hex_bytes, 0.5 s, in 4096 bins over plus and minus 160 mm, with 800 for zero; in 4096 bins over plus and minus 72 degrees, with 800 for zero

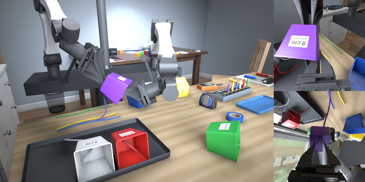R -136 192 659, 81 54 -23, 23 7 97, 24. L -65 239 685, -94 34 1, 2 1 100, 1. Camera 364, -1 34 94, 100 3 0

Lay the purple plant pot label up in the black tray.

74B7F175D7E29297DD000800800800800800800FFF
